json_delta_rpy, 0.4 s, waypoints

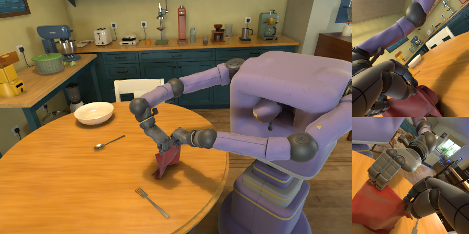R 584 -258 140, 0 -1 -100, -8 100 0, 0, tips 17 33 106, 26 43 106, 7 43 106. L 498 -262 129, 5 -49 -87, -7 87 -49, 0, tips 16 -33 106, 26 -44 107, 7 -44 107. Camera 1027 314 699, -59 -64 -49, -72 69 -4

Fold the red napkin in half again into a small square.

{"right": {"position": {"x": 1.0, "y": 59.7, "z": -26.0}, "rotation": {"roll": -0.1, "pitch": -0.1, "yaw": 0.3}, "thumb": {"thumb_x": 4.2, "thumb_y": 35.4, "thumb_z": -20.7}, "index": {"index_x": 0.0, "index_y": -21.9, "index_z": -15.8}, "middle": {"middle_x": 0.0, "middle_y": -12.9, "middle_z": -6.8}}, "left": {"position": {"x": -0.8, "y": 58.9, "z": -20.9}, "rotation": {"roll": 5.3, "pitch": 0.7, "yaw": -0.3}, "thumb": {"thumb_x": 6.3, "thumb_y": -36.5, "thumb_z": -21.0}, "index": {"index_x": 0.0, "index_y": 22.8, "index_z": -15.8}, "middle": {"middle_x": 0.0, "middle_y": 13.9, "middle_z": -8.0}}}
